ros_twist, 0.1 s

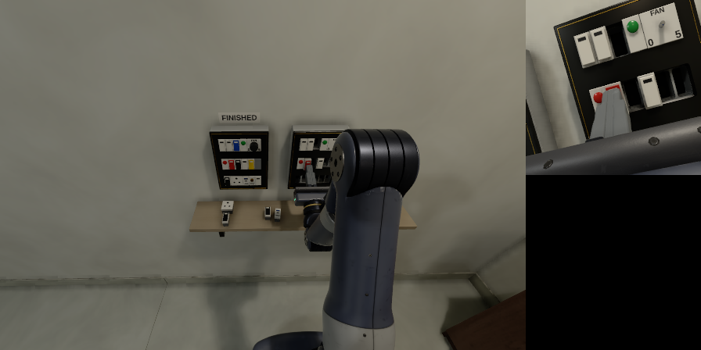R 559 -10 1038, 93 0 37, 0 -100 0, 0. Base. Camera 26 152 1459, 77 -1 -64, -2 -100 0

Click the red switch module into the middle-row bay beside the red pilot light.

twist: {linear: {x: 0.046, y: 0.001, z: -0.001}, angular: {x: 0.00, y: 0.00, z: 0.00}}
gripper: {position: 0.000}
cmd_vel: {linear: {x: 0.000, y: 0.000}, angular: {z: 0.00}}
